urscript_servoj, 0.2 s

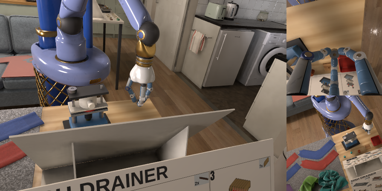R joints -2 32 6 102 -5 46 -18, 527 56 882, 1 0 -100, 88 48 1, 20, tips 0 -18 147, 15 10 147, -15 9 146. Torso joints 503. Base. Camera 980 -381 1285, -61 61 -52, 65 75 12
servoj([-0.0415, 0.5595, 0.1030, 1.7736, -0.0790, 0.8057, -0.3150])
rq_move(220)
set_thumb([0.000, -0.018, 0.147])
set_index([0.015, 0.010, 0.147])
set_middle([-0.015, 0.009, 0.146])
set_torso([0.503])
set_base([0.000, 0.000, 0.0000])

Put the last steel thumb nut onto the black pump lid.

servoj([0.1021, 0.5016, 0.2200, 1.7825, -0.1440, 0.8720, -0.7849])
rq_move(247)
set_thumb([0.000, -0.008, 0.142])
set_index([0.000, 0.000, 0.139])
set_middle([-0.003, 0.004, 0.141])
